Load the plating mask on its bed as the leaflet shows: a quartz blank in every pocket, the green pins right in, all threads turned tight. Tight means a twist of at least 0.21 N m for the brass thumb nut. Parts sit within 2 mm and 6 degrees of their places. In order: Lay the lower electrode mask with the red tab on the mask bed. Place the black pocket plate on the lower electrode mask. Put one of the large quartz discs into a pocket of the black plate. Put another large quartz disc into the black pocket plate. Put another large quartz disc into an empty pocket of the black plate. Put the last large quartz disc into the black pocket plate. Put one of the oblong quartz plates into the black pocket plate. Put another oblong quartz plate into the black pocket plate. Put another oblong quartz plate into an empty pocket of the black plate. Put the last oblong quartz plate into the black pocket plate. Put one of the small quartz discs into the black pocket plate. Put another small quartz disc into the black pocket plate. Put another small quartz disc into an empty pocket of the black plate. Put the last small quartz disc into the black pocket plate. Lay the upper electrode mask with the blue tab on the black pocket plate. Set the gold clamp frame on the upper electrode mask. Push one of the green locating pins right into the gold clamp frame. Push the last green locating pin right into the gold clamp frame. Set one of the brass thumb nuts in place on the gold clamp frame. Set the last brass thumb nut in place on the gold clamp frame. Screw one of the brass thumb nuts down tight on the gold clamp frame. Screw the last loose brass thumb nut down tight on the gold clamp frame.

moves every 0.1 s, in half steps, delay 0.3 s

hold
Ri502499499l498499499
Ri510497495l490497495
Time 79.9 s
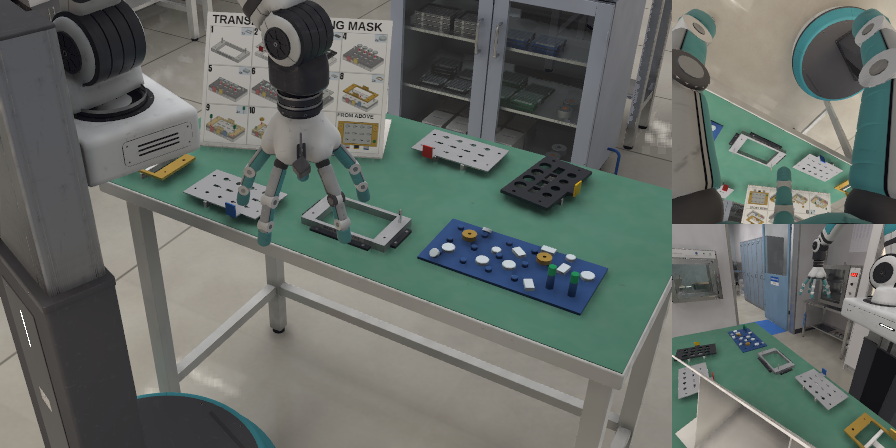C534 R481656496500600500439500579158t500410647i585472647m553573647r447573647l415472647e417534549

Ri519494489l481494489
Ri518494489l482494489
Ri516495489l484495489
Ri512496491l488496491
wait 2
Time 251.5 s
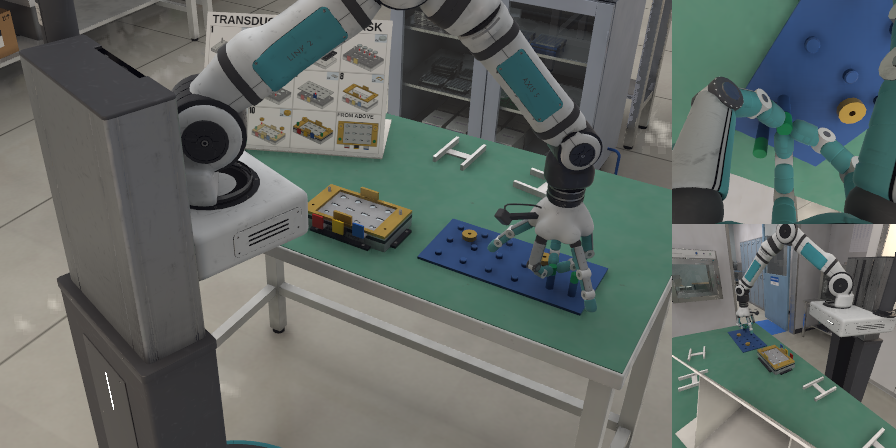C534 R586717537500600500579500562010t500488632i604466636m508511633r492511633l395466636e514582530

R497464500i494502503l505501503
R493456502i495502503l503501502
R474452512
R451452527
R422458544
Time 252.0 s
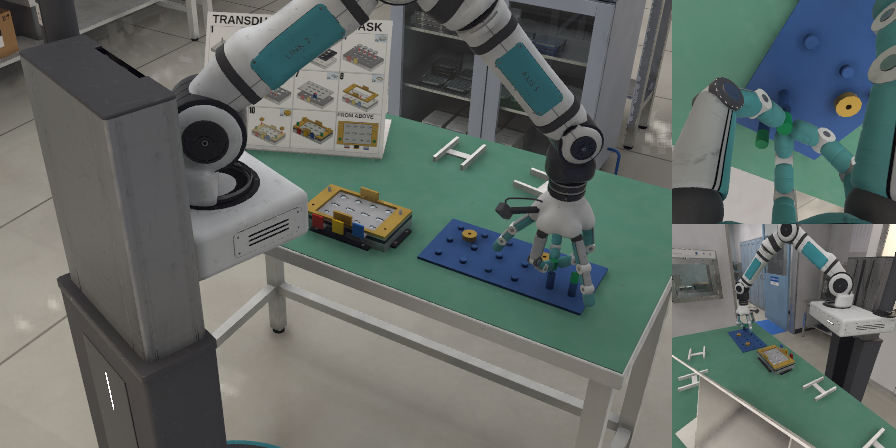C534 R586712537500600500579500562010t500488633i595469642m508511633r492511633l403468642e511578530

R400470554
R389480561
R388486563
R389490561
R390492560
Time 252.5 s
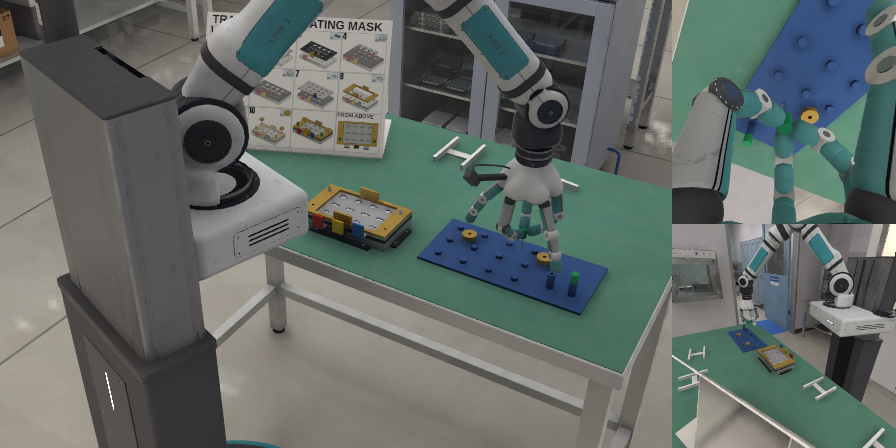C534 R567701547501600500579500562010t500488633i593470643m508511633r492511633l403469642e495564534

R389494561
R389498561
R391500562
R392500561
R390502560
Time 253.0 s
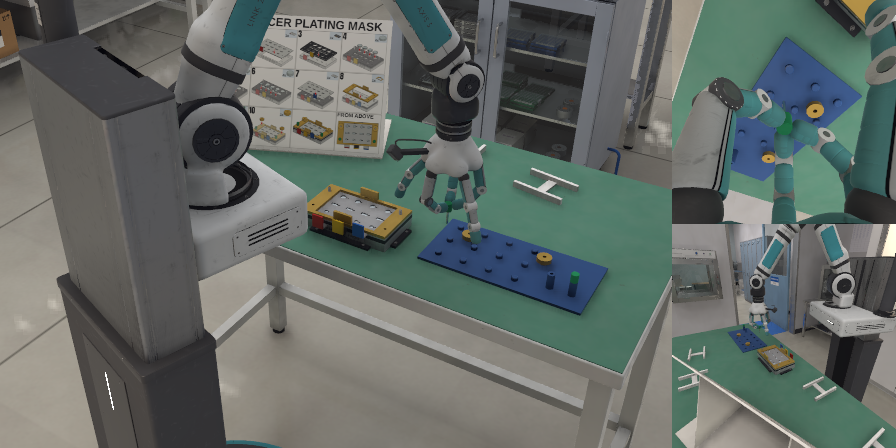C534 R537699564501600500579499561010t500488633i593470643m508511633r492511633l403469642e478556539

R389506561
R389508561
R392510561
R396516559
R403524554
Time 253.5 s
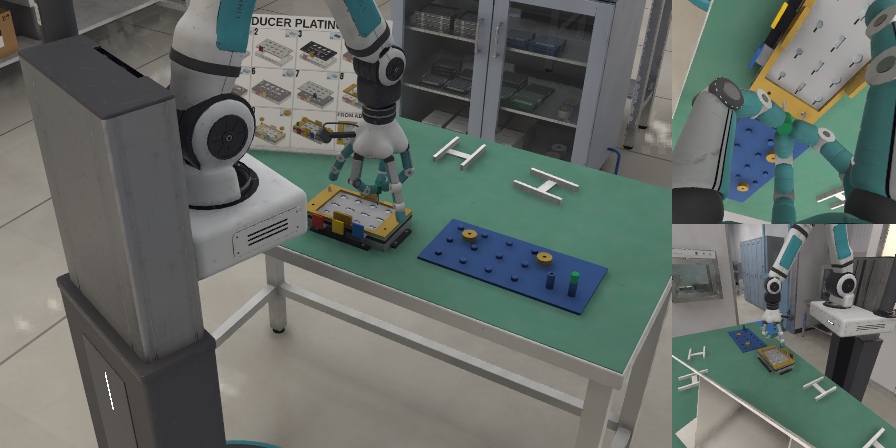C534 R506701581501600500579500561010t500488633i593470643m508511633r492511633l403469642e465552544

R432532537
R465532520
R488520508
R496506502
hold
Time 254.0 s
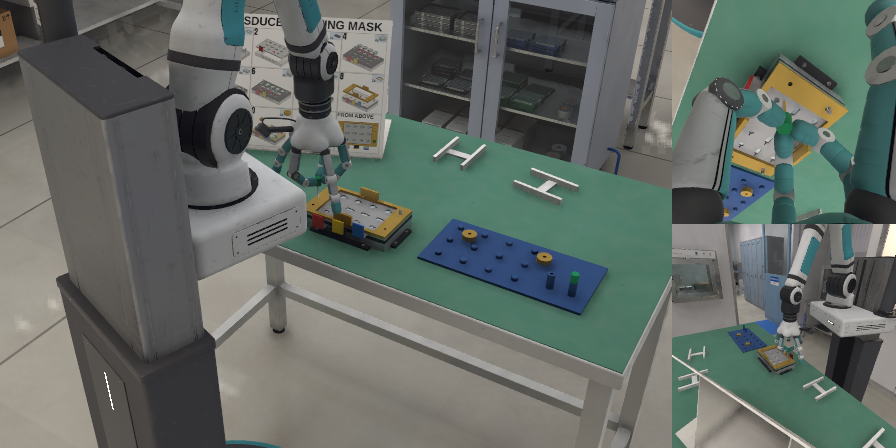C534 R483707595501600500579500562010t500488633i593470643m508511633r492511633l403469642e460555553

hold
hold
hold
R503500497
hold
hold
